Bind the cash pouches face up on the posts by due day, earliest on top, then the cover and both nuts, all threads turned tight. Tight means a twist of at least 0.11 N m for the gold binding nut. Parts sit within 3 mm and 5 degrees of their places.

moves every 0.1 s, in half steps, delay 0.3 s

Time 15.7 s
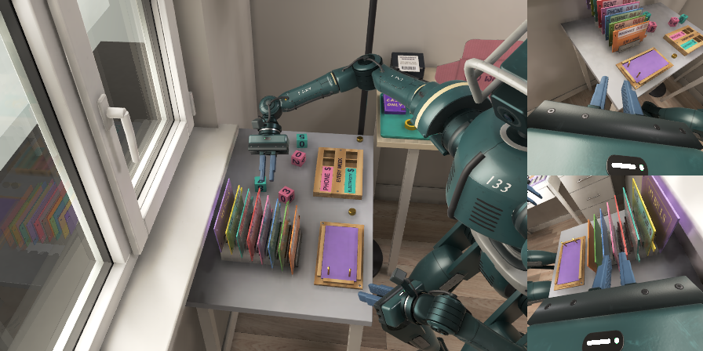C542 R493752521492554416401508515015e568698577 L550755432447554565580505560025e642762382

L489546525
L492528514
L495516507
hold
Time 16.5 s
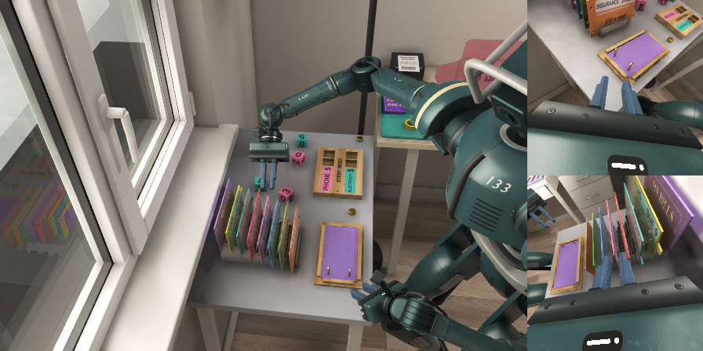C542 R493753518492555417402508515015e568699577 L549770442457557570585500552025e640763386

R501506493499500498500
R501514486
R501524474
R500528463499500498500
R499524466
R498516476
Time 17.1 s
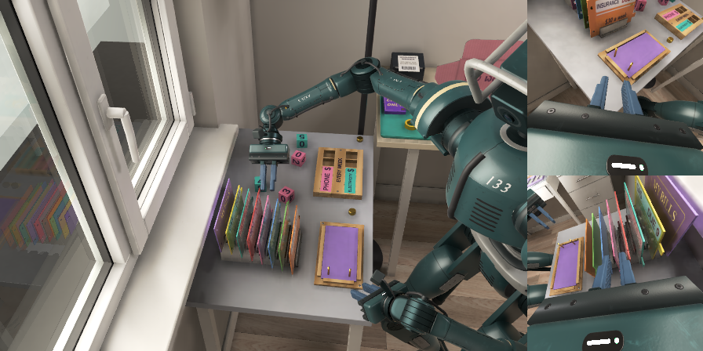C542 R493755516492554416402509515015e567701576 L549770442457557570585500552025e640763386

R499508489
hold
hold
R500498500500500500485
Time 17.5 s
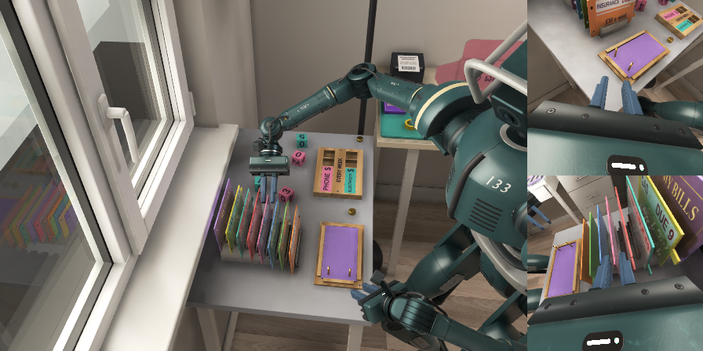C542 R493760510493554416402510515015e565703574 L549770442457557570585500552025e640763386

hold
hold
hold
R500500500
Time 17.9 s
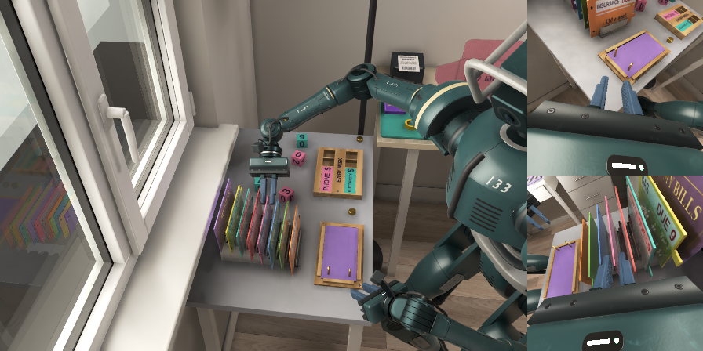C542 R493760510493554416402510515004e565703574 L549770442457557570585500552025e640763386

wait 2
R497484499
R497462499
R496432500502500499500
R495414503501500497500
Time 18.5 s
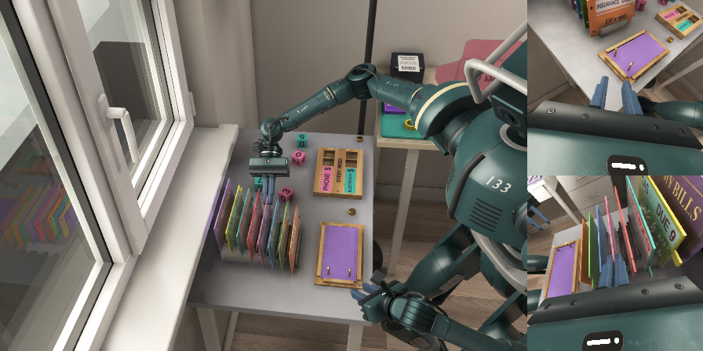C542 R493760510492554416402510515002e565703575 L549770442457557570585500552025e640763386

R498412501500500488500
R506420499501502477500
R520448495499504462500
R534474495496506452500
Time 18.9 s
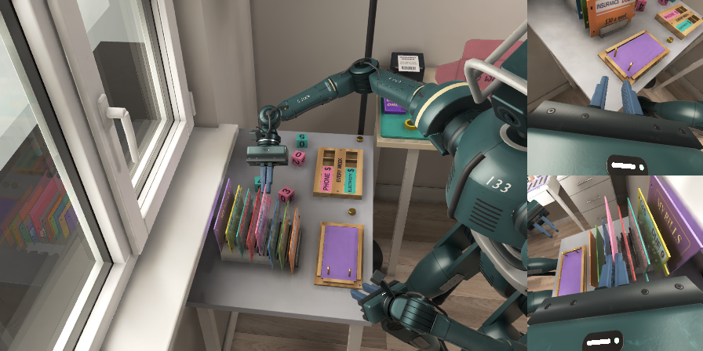C542 R492744510493555417402512515002e566698576 L549770442457557570585500552025e640763386

R548500491496506447500
R559518490497506446500
R567534488499506445500
R573544486499506445500
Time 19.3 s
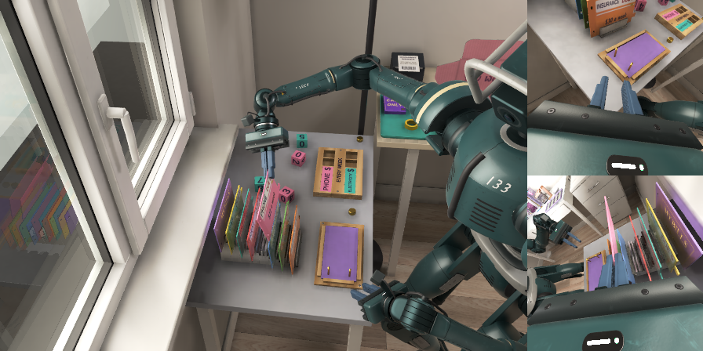C542 R497734509507554416411541519002e565696576 L549770442457557570585500552025e640763386

R577552486497506446500
R579558485497504446500
R576560484497504446500
R570560486497506446500
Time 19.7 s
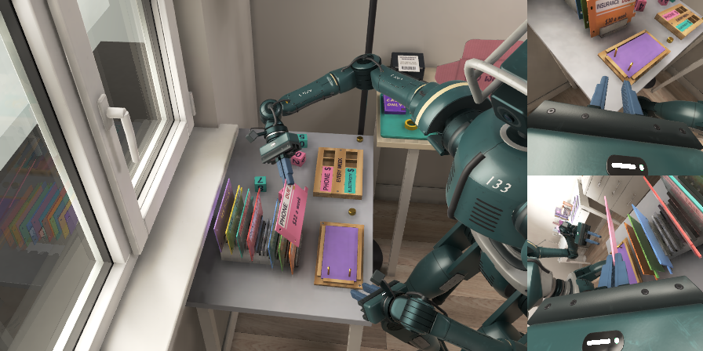C542 R513742506524546415436574522002e568697578 L549770442457557570585500552025e640763386

R562554488498506448500e494516494
R554548490500504452500
R543538492500504459500
R532530496498504469500
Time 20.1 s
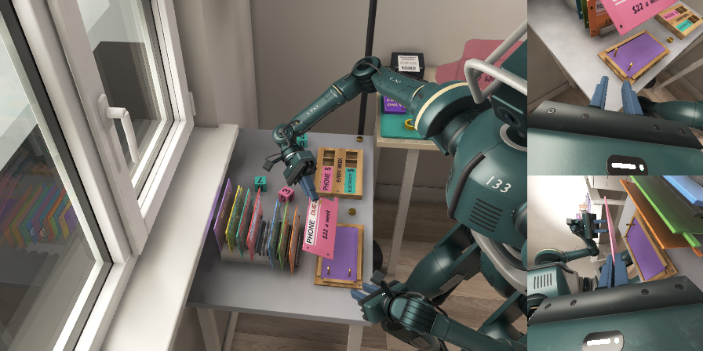C542 R529756503537531412473594522002e568701577 L549770442457557570585500552025e640763386

R519518496501502481500
R510510497501500490500
hold
hold
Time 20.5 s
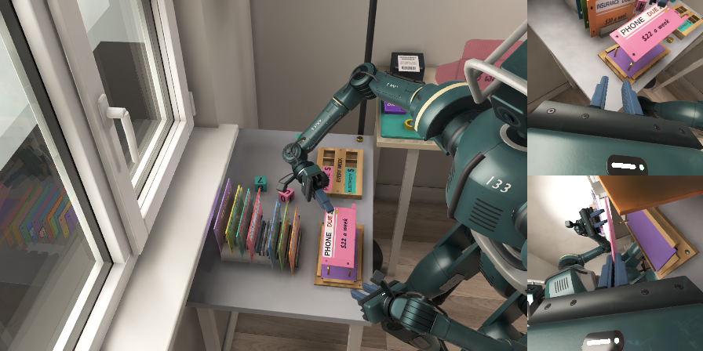C542 R538763502541520411501598522002e567705576 L549770442457557570585500552025e640763386

hold
R498504501
R499508503
R499512503
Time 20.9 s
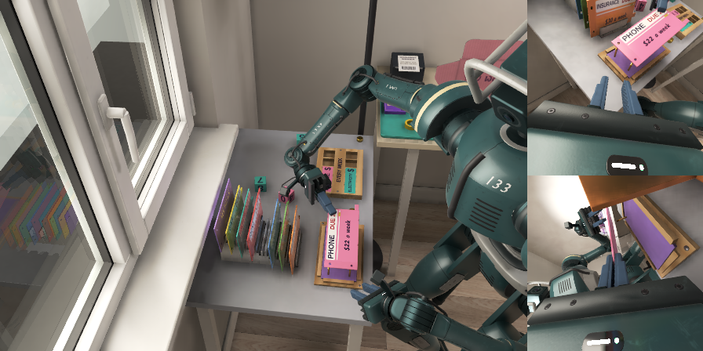C542 R539764501542519411503597523002e567705575 L549770442457557570585500552025e640763386

R499514503
R498516501
R498518501
R500520500502500499500
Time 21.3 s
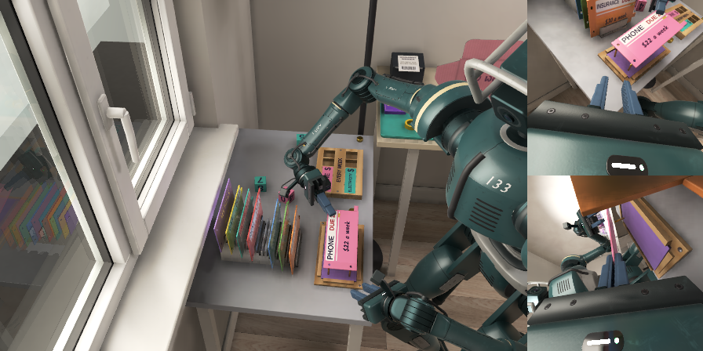C542 R538766502542519411503597523002e567707575 L549770442457557570585500552025e640763386

R500522500506500499500
R499518498508500498500
R499512498506500499500
R500506500504500500500
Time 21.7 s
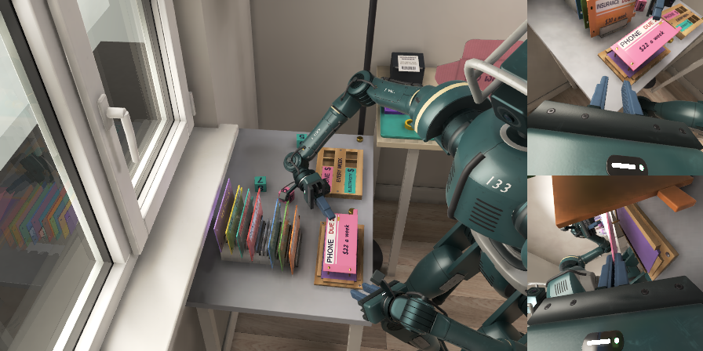C542 R538771502542520412504597524002e566709573 L549770442457557570585500552025e640763386

R500502500
hold
hold
R500500500500500500514
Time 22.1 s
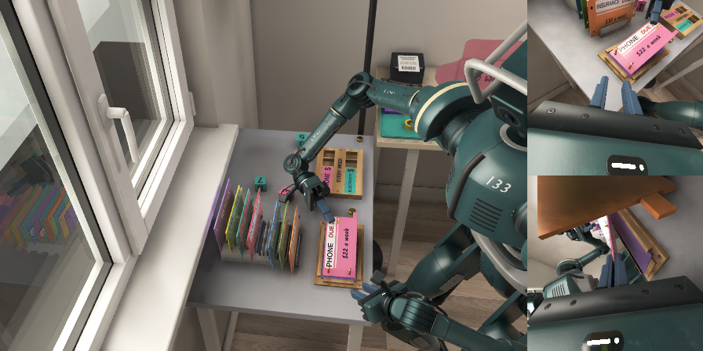C542 R538772502542523412505596527002e565709573 L549770442457557570585500552025e640763386

hold
hold
hold
R500502500503500501524
R500504500509500500500
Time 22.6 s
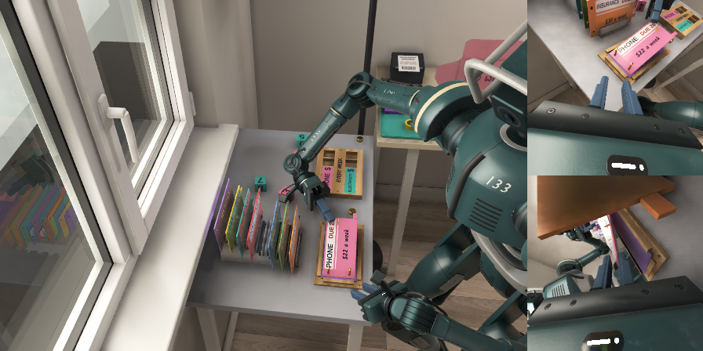C542 R538772502542523412505596527016e565709573 L549770442457557570585500552025e640763386

R499506498517500497500
R499510498528500496500
R500514500534500495500
R500514504536500494500
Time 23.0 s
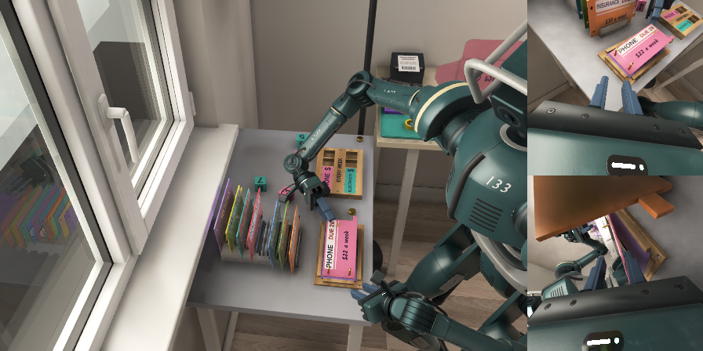C542 R538773502543529414505594534040e566708573 L549770442457557570585500552025e640763386

R502512515532500496500
R502508529521500497500
R502498540509498504500
R501490546502496515500
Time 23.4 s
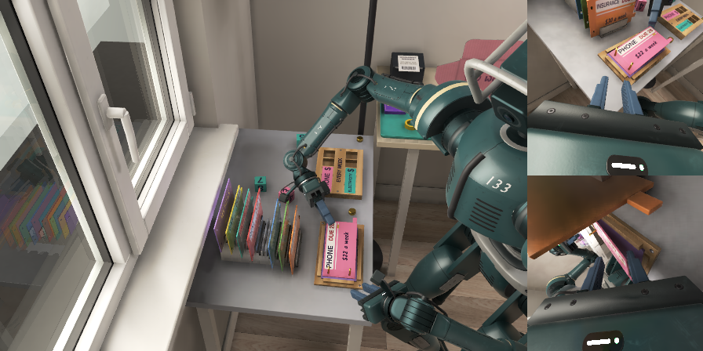C542 R538776503544548424509582557040e566704575 L549770442457557570585500552025e640763386

R497478539495492528475
R489470529492488539500
R481466522490484547500
R476468518489484550500
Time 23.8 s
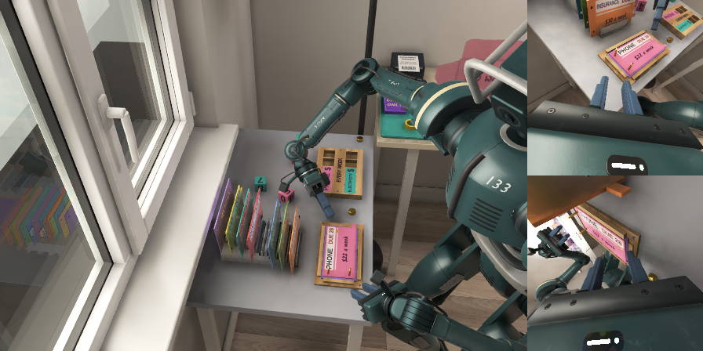C542 R538774512541555427498581559039e570699578 L549770442457557570585500552025e640763386

R471472514487484551500
R466476513488484553500
R462480510489484550500
R461482508489484550500
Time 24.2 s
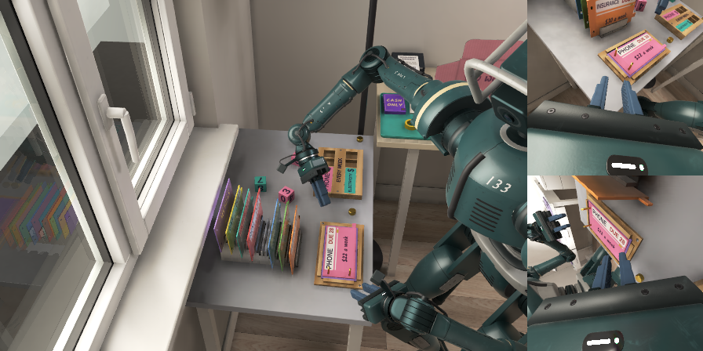C542 R533767516527561426461577550015e576693582 L549770442457557570585500552025e640763386

R460486507488484553500
R461490504488484553500
R463492500489484550500
R467492498489484550500
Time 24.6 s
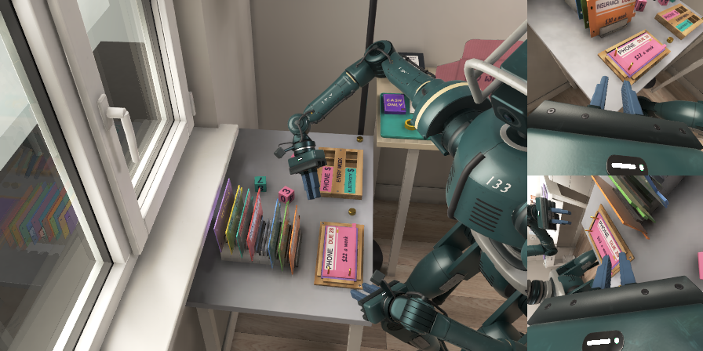C542 R524763518512563423428559537015e578690583 L549770442457557570585500552025e640763386

R470496496489484550500
R476498495490486547500
R483500494492488539500
R490502494494492526500
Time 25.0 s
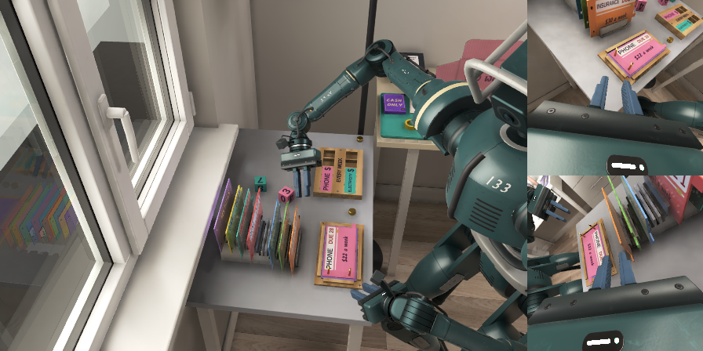C542 R517762518498558418407529522015e578690583 L549770442457557570585500552025e640763386

R495502496496496514500
hold
R499500498
R499500498500500500500
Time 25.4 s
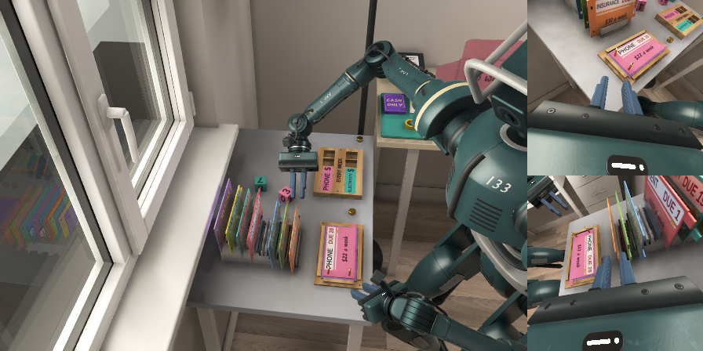C542 R514762517492553415402510515015e578691583 L549770442457557570585500552025e640763386

hold
R500502496
R499508487
R499516473
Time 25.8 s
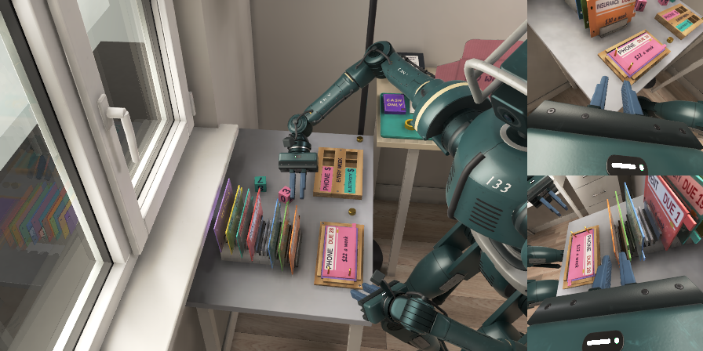C542 R514762516492553415402509515015e578691583 L549770442457557570585500552025e640763386

R497524463
R495524464
R497518470
R498510480
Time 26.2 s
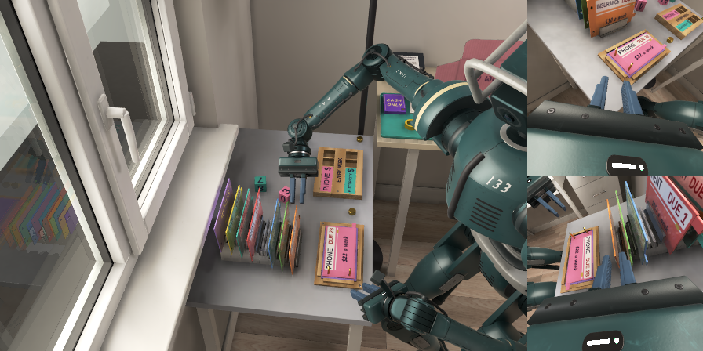C542 R514765511492552415402509515015e575694581 L549770442457557570585500552025e640763386

hold
hold
R500500500500500500485
hold
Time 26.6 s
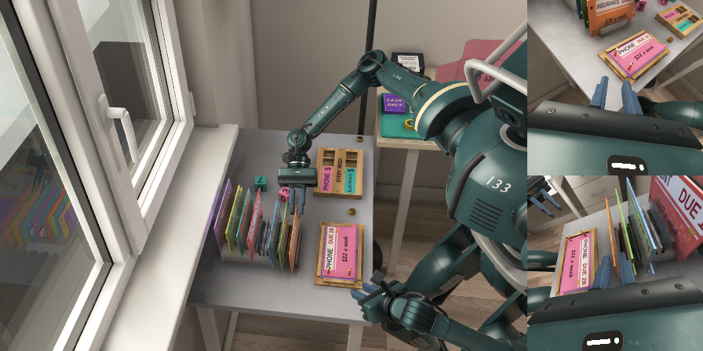C542 R513768506492553415402509515015e573696580 L549770442457557570585500552025e640763386

hold
hold
hold
hold
hold
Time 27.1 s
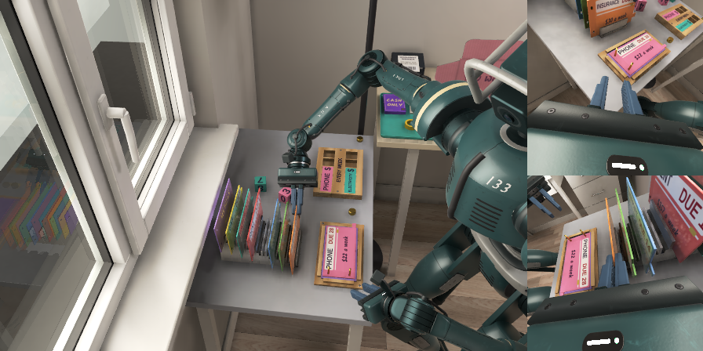C542 R513768506492553415402509515002e573696580 L549770442457557570585500552025e640763386

hold
R498484501
R499462503
R501438502500500496500
R503426501499502487500
R511438499499502473500
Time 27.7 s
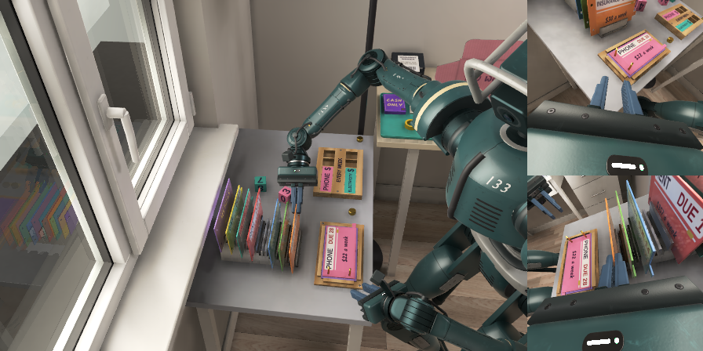C542 R513764507492553415402509515002e574695581 L549770442457557570585500552025e640763386

R519460496498504460500
R525484495497506451500
R528500493497506446500
R533510493496506445500
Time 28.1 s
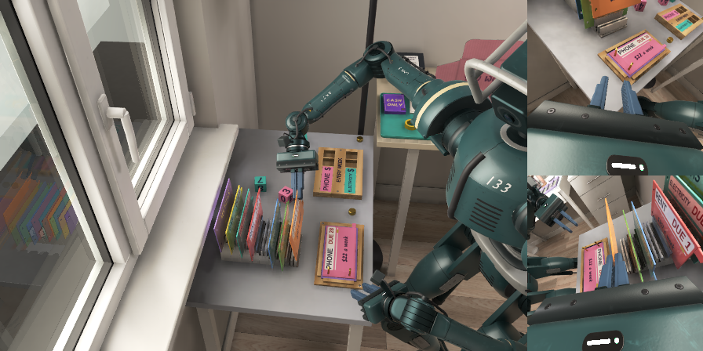C542 R515751506500553415406528517002e577691582 L549770442457557570585500552025e640763386

R536516494499506445500
R537522493499504445500
R537526493497504446500e481516490
R537530493499506445500e480516489
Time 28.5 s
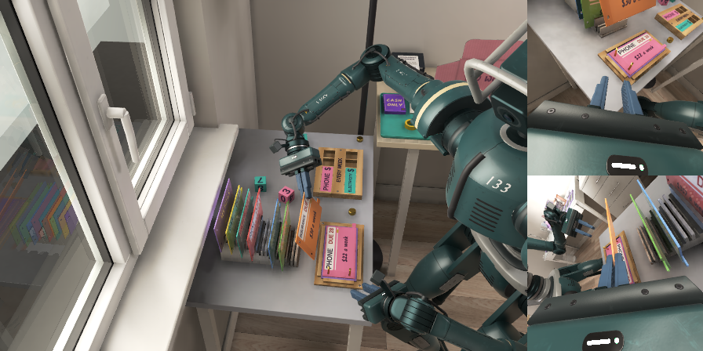C542 R522752505518548414426564521002e574693581 L549770442457557570585500552025e640763386

R536528494499506445500
R537532493499506445500
R533530493497506446500
R529526495497506451500
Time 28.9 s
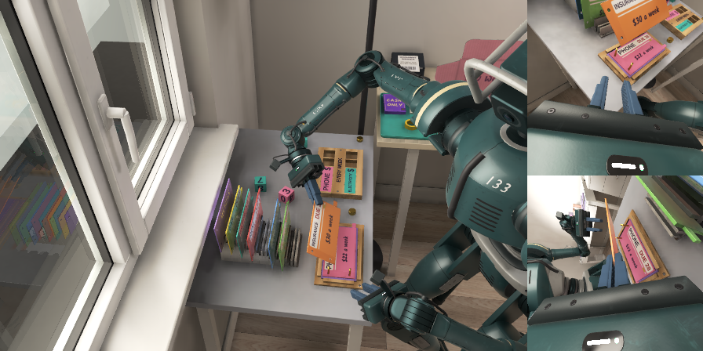C542 R531758504532536412460589522002e570698578 L549770442457557570585500552025e640763386

R523522496500504459500
R517516497501502474500
R510510497499502487500
hold
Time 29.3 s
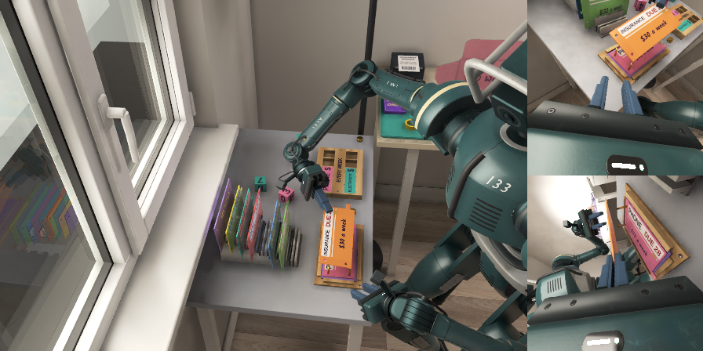C542 R537764502539522411497597522002e567703576 L549770442457557570585500552025e640763386

hold
R500500500500500500500
hold
hold
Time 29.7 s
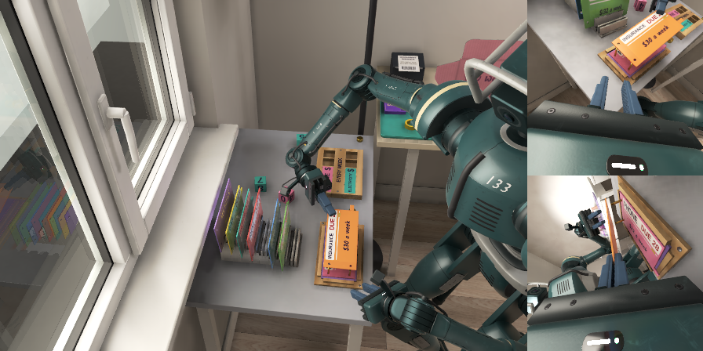C542 R538766502540519410503597522002e567705575 L549770442457557570585500552025e640763386

R500502500
R500506500
R499512498
R499516498
R499520498502500499500
R500520500504500500500
R500516500506500499500
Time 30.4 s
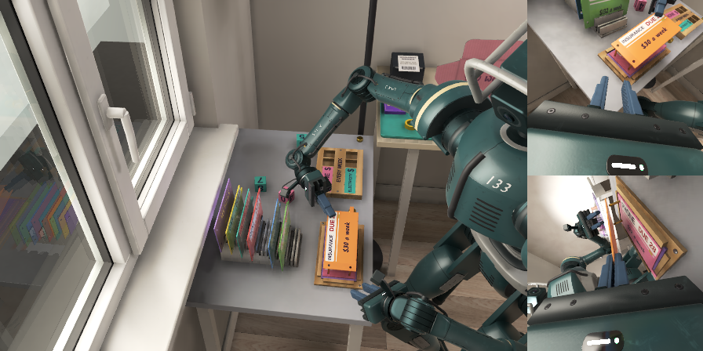C542 R538768502540519410503598522002e566706574 L549770442457557570585500552025e640763386

R500512500506500499500
R500508500
hold
hold
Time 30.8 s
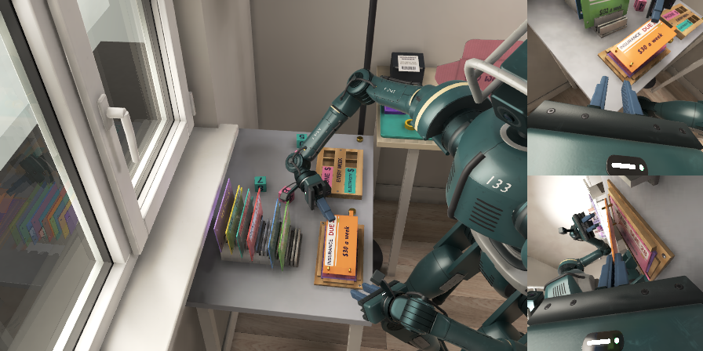C542 R538772502540522411504597525002e565707573 L549770442457557570585500552025e640763386

hold
R500500500500500500514
hold
hold
hold
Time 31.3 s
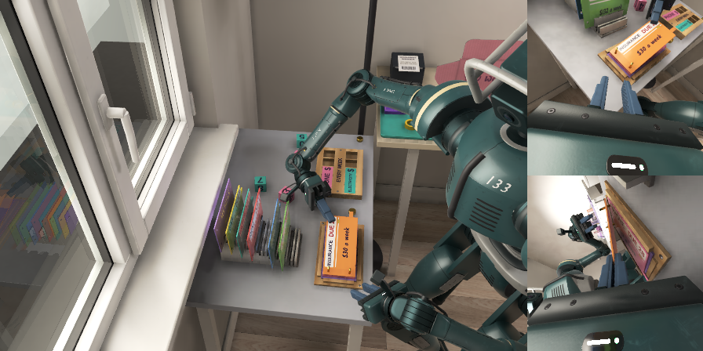C542 R538772502540522411504597526003e565708573 L549770442457557570585500552025e640763386

R500500500504500500524
R499502498511500499500
R499506498519500496500
R499510498528500496500
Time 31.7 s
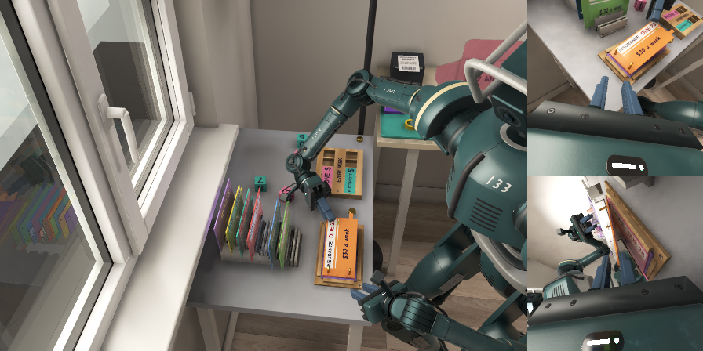C542 R538772502540523411504596526020e565707574 L549770442457557570585500552025e640763386

R498514501534500495500
R500514504536500495500
R501510513532500496500
R502506529521500497500
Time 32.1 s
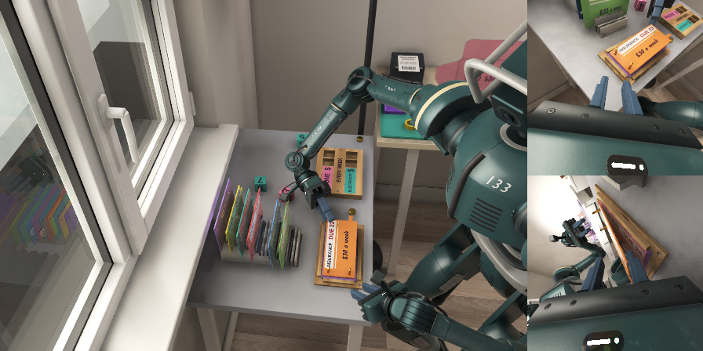C542 R538774501541536416506590542040e565704575 L549770442457557570585500552025e640763386

R501502538511498503500
R497498543503494514500
R485488538495490528475
R473480529492486539500
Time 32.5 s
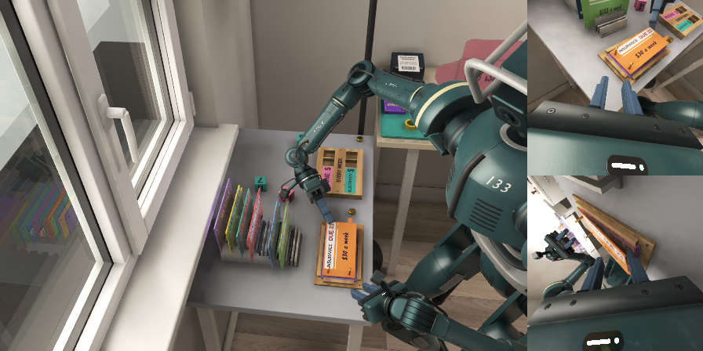C542 R538776506542552425508580560040e567701576 L549770442457557570585500552025e640763386

R456472525492484546500
R439464523489484550500
R426460523490482552500
R418456526490482552500
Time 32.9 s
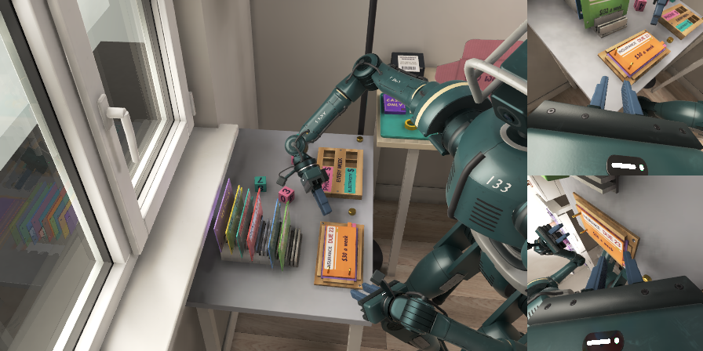C542 R534773513535558427484581557021e571697579 L549770442457557570585500552025e640763386

R410454523489484550500
R406454521491484549500
R407454518492482551500e471502484
R409458517490482552500e469504481
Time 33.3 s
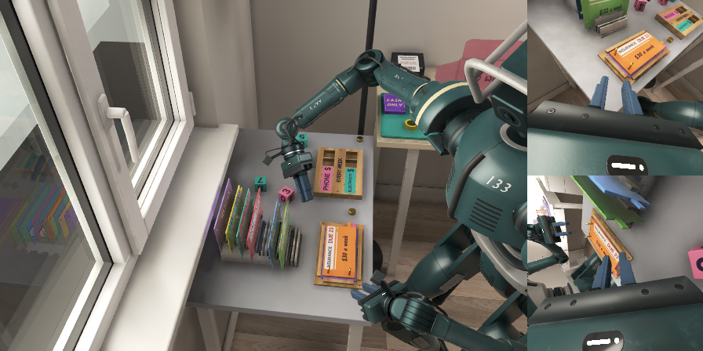C542 R517763519521563425446571546015e570696579 L549770442457557570585500552025e640763386

R413462513490484552500e469508481
R422468508490484552500
R432474502491484549500
R447484496492484543500
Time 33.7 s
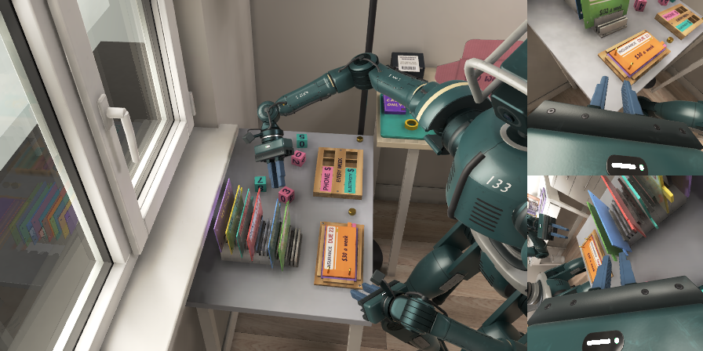C542 R496754523506563422418547532015e563697575 L549770442457557570585500552025e640763386

R463492491495488535500
R478498489495494524500
R490500494498496513500
hold
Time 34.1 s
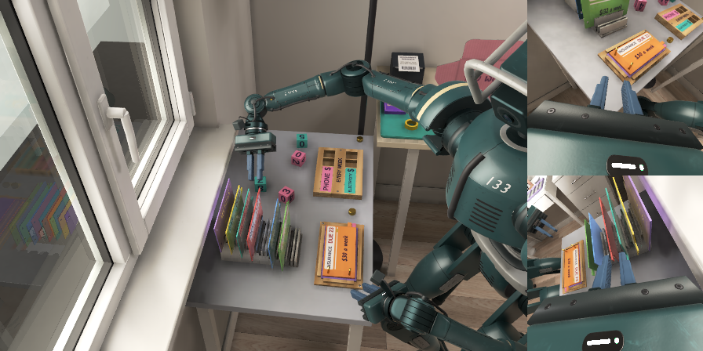C542 R482749523495557418403517518015e558700571 L549770442457557570585500552025e640763386

R499500498
hold
hold
R500506491
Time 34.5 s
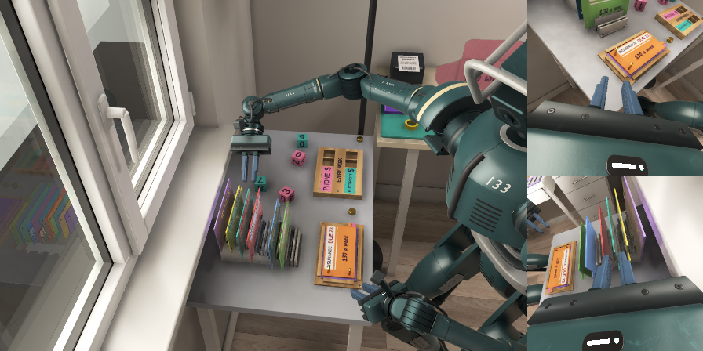C542 R480749522492556417402509515015e557700570 L549770442457557570585500552025e640763386

R500512479
R499520466
R498526460
R497524467
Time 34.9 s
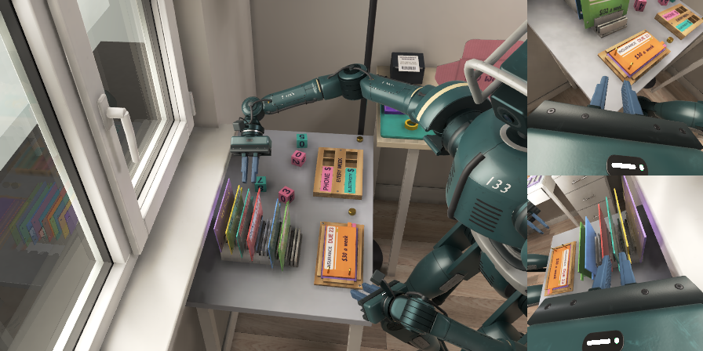C542 R480750519492556417402509516015e557701570 L549770442457557570585500552025e640763386

R498516476
R499508489
hold
R500500500
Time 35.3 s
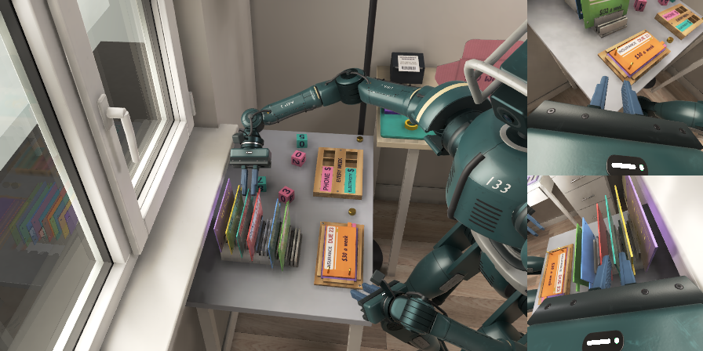C542 R480755512492556417402510515015e555703568 L549770442457557570585500552025e640763386

R500498500497500499485
hold
R500500500500500500500
hold
